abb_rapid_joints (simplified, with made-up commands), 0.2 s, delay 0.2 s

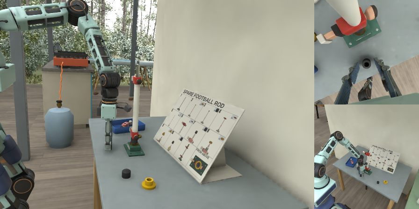R joints -18 70 -39 102 73 38 -52, 485 -106 30, 0 0 -100, -25 -97 0, 56. Torso joints 407. Base. Camera 312 -1081 453, 36 90 -23, 93 -35 7
MoveAbsJ [-18.0,70.0,-38.8,102.5,73.3,37.7,-52.3], v10, fine, tool0;
g_MoveTo 55.8;
Set_torso [407.5];
Set_base [0.0,0.0,0.0];

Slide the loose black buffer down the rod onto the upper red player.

MoveAbsJ [-17.7,70.4,-38.4,102.2,73.5,37.4,-52.5], v10, fine, tool0;
g_MoveTo 17.8;
Set_base [0.1,0.2,0.0];
